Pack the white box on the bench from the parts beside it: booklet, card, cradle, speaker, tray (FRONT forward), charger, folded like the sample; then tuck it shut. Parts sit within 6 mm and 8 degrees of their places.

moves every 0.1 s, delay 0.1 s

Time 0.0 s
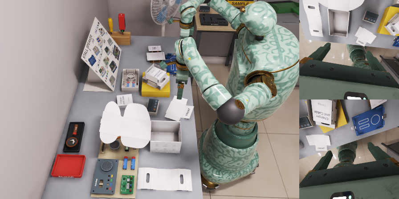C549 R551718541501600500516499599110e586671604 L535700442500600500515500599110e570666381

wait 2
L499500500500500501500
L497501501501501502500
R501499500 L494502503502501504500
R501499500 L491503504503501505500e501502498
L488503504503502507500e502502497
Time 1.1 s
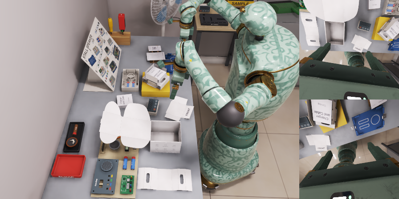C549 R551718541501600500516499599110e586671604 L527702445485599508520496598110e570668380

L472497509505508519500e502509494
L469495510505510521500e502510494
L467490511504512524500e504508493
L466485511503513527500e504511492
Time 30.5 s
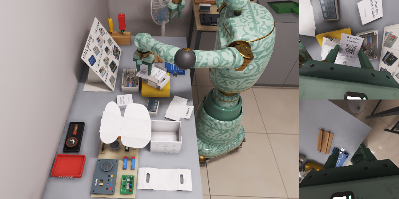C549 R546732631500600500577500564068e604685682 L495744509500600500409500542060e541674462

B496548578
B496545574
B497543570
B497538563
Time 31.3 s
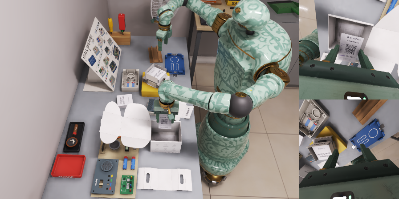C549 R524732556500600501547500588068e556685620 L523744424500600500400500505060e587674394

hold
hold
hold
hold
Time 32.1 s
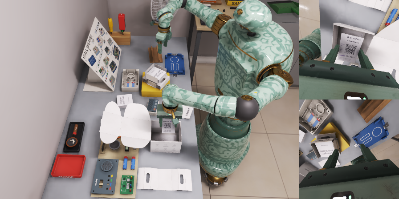C549 R523732554500600500546500589068e555685619 L524743422500600500400500504060e588674392

hold
hold
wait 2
L497510502
L493521504
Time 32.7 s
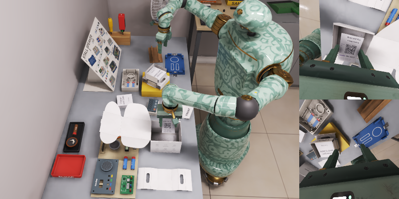C549 R523732554500600500546500589068e555685619 L523744422500600500400500504060e588674392

L494530504
L498534502
L501536500
L501537500
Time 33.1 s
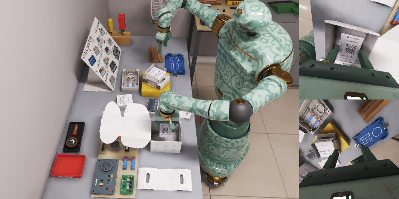C549 R523732554500600500546500589068e555685619 L521757424500600500400500504060e585681394

L501536500
L500534500
L500528500
L501523500
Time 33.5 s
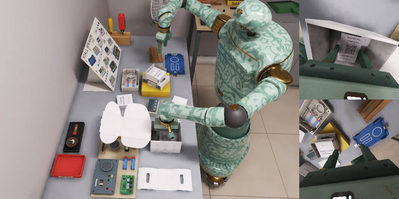C549 R523732554500600500546500589068e555685619 L521772424500600500400500504060e583690395

L501518500
L500515500
L500509500
L500503500500500501507
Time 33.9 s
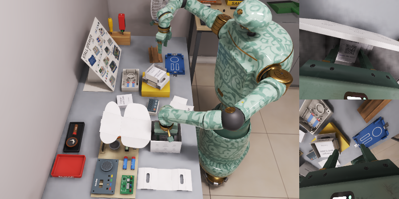C549 R523732554500600500546500589068e555685619 L521780424500600500400500504060e582696396

hold
hold
hold
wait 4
L501486500
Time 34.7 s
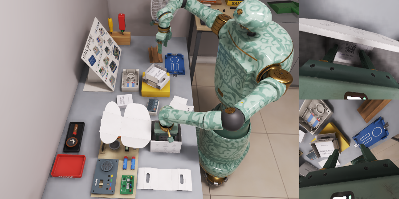C549 R523732554500600500546500589068e555685619 L521780424500600500400500504067e582696395

L501471500
L500455500
L501448500
L501445501
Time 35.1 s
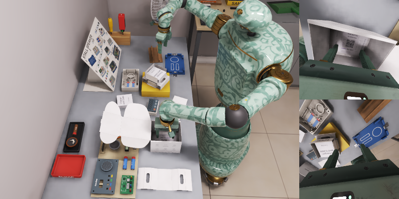C549 R523732554500600500546500589068e555685619 L521767424499600500400499504067e584689394

L501447500500500499540
L500457500500500499540
L500470500500500499539
L500484500
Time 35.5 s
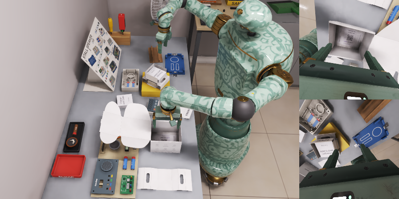C549 R523732554500600500546500589068e555685619 L522747424500600500400500504110e586677393

hold
hold
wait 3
R501499500 L501499501
R501498500e499503500 L501498501e502501498
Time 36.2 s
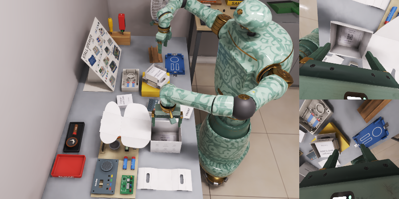C549 R523732554500600500546500589068e555685619 L521744424500600500400500504110e586675394

Re499506500 Le501503497
Re498510500 Le500506497
Re497512499 Le500507496
Re496513499 Le501507496
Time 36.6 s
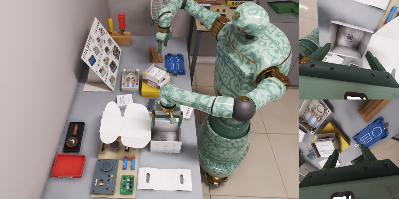C549 R523732554500600500546500589068e554688619 L521744424500600500400500504110e586677393

Re496514499 Le500508496
R501499500e497513498 Le500508496
Re496513499 L501500500e500509497
R501500500e496510499 Le500508497
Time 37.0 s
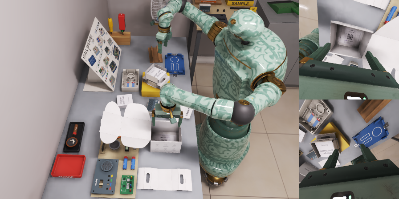C549 R524732554500600500546500589068e552693618 L522744424500600500400500504110e586680391

R500500500e497507499 L500500500e500506498
Re498504499 L500500500e500502500
L501501500
hold
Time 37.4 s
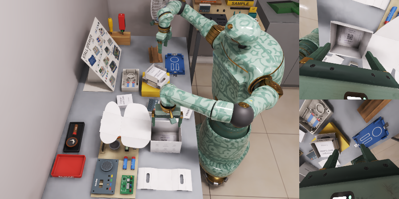C549 R523732554499600500546500589068e551697618 L522744424500600500400500504110e586683391

hold
hold
hold
L500500488500490500500
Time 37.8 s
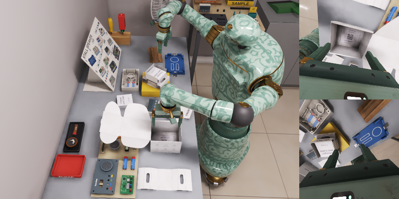C549 R523732554500600500546500589068e551697618 L522744424500600500400500504110e586682391

L499500476500481500500
L499500467500475501500
L500501465500473500500
L500503465500472500500
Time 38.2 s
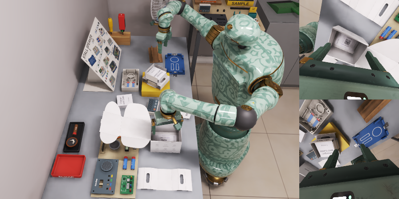C549 R523732554500600500546500589068e551697618 L521744411500600500404500471110e590684387

L499505466500472500500
L499506467500472500500
L499508468500472500500
L499511468499472500500
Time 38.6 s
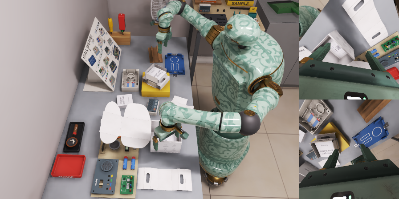C549 R523732554500600500546500589068e551697618 L520747399500600501421501439110e591686384

L499512469499472500500
L499514469499472500500
L500516470500472500500
L500518471500472500500
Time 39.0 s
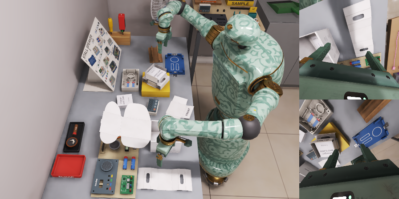C549 R523732554500600500546500589068e551697618 L520753384500600501457501410110e592692382

L499519472500473501500
L499518475499475501500
L500516480499479500500
L500509488499488500500
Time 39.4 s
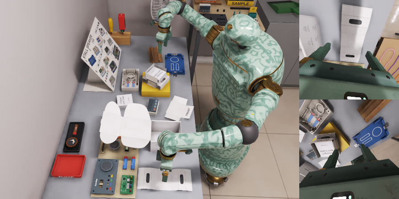C549 R523732554500600500546500589068e551697618 L520761373500600500492500400110e592697381

L500503496500496500500
hold
hold
hold
hold
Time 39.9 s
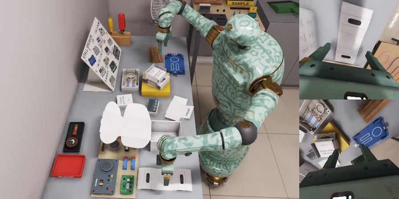C549 R523732554500600500546500589068e551697618 L519762372500600500496500400110e591698381

hold
L500512500
L499525500
L499534500
L499534499
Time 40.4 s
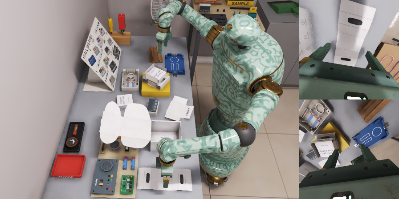C549 R523732554500600500546500589068e551697618 L519769372500600500495500400110e591701381

L500528499
L500520500
L500514500
L501511500
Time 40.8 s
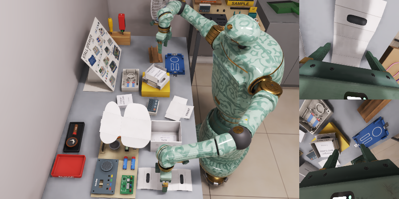C549 R523732554500600500546500589068e551697618 L519781372500600500495500400110e589708382

L501507500
hold
hold
hold
hold
